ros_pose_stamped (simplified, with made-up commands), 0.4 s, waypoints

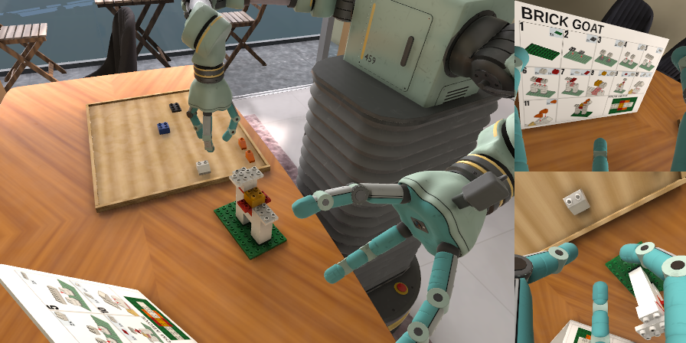R 488 -89 885, 0 0 -100, -47 88 1, 47, tips 0 -34 147, 27 16 147, -26 15 146. L 539 399 1049, 92 -2 -39, 30 -57 76, 142, tips 0 82 147, 71 -41 147, -71 -41 147. Base. Camera 718 524 1345, -38 -66 -65, -88 47 4
right_pose: {position: {x: 0.4878, y: -0.0894, z: 0.8854}, orientation: {x: 0.241, y: -0.971, z: -0.003, w: 0.001}}
right_gripper: {position: 0.0474}
right_thumb: {thumb_x: 0.0000, thumb_y: -0.0338, thumb_z: 0.1468}
right_index: {index_x: 0.0268, index_y: 0.0155, index_z: 0.1467}
right_middle: {middle_x: -0.0261, middle_y: 0.0152, middle_z: 0.1464}
left_pose: {position: {x: 0.5386, y: 0.3985, z: 1.0490}, orientation: {x: 0.741, y: 0.380, z: 0.487, w: 0.265}}
left_gripper: {position: 0.1421}
left_thumb: {thumb_x: 0.0000, thumb_y: 0.0820, thumb_z: 0.1466}
left_index: {index_x: 0.0711, index_y: -0.0410, index_z: 0.1465}
left_middle: {middle_x: -0.0711, middle_y: -0.0410, middle_z: 0.1465}
base: {forward: 0.0000, left: 0.0000, turn_left: 0.000}

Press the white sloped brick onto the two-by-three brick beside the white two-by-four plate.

right_pose: {position: {x: 0.4933, y: -0.1338, z: 0.8486}, orientation: {x: 0.035, y: -0.999, z: -0.002, w: 0.001}}
right_gripper: {position: 0.0322}
right_thumb: {thumb_x: 0.0000, thumb_y: -0.0303, thumb_z: 0.1470}
right_index: {index_x: 0.0260, index_y: 0.0155, index_z: 0.1468}
left_pose: {position: {x: 0.5388, y: 0.3986, z: 1.0489}, orientation: {x: 0.741, y: 0.380, z: 0.487, w: 0.265}}
base: {forward: 0.0000, left: 0.0002, turn_left: 0.000}
